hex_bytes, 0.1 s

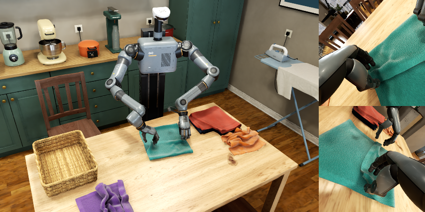R -27 1107 1357, -1 100 0, 98 1 18, 36, tips 17 22 123, 26 73 125, 6 75 124, -15 73 121. L 189 1106 1417, 0 100 -1, -24 1 97, 37, tips 17 -20 123, 26 -73 124, 6 -74 125, -15 -74 121. Base. Camera 1915, 2 53 85, 100 -3 0

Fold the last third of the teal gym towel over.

8207EE7B280380A8589CF8008008008008008008008008008008008007F981E7A38008008009BF800800800800800800800800800800800800800800800
